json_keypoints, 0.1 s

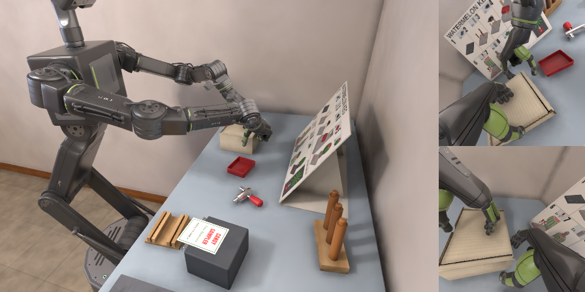R 633 -19 63, -26 28 -93, 74 67 -1, 60, tips 15 10 124, 24 85 125, 6 85 125, -10 40 66, -21 39 59. L 563 72 94, -10 3 -99, -94 31 11, 66, tips 16 -9 125, 23 -92 124, 4 -87 125, -12 -89 121, -28 -96 107. Base. Camera 615 -916 571, -11 85 -51, 99 9 -5
{"right": {"points": [663.6, -52.0, 174.0, 602.7, -45.6, 63.3, 662.3, 7.8, 62.6], "thumb": [15.0, 9.6, 124.4], "index": [23.8, 84.6, 124.9], "middle": [6.4, 84.5, 125.2], "ring": [-9.9, 40.1, 65.9], "little": [-21.3, 38.6, 59.2]}, "left": {"points": [575.8, 68.0, 213.5, 523.0, 85.4, 98.8, 603.6, 58.6, 89.5], "thumb": [15.8, -8.8, 124.5], "index": [22.8, -91.6, 124.3], "middle": [4.0, -87.0, 124.7], "ring": [-12.4, -89.2, 121.2], "little": [-27.5, -95.8, 106.7]}, "base": [0.0, 0.0, 0.000]}

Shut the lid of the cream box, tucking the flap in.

{"right": {"points": [664.2, -52.0, 173.7, 603.3, -45.3, 63.1, 662.5, 7.7, 62.3], "thumb": [15.1, 8.8, 124.4], "index": [23.9, 84.5, 124.8], "ring": [-10.0, 40.0, 65.9], "little": [-20.4, 38.7, 58.5]}, "left": {"points": [577.3, 67.4, 208.4, 521.3, 86.0, 94.9, 604.7, 58.2, 83.8], "thumb": [15.7, -8.0, 124.7], "index": [20.8, -88.6, 126.3], "middle": [4.0, -94.0, 126.7], "ring": [-12.4, -89.0, 121.2], "little": [-27.3, -96.9, 106.1]}, "base": [0.3, 0.0, 0.000]}
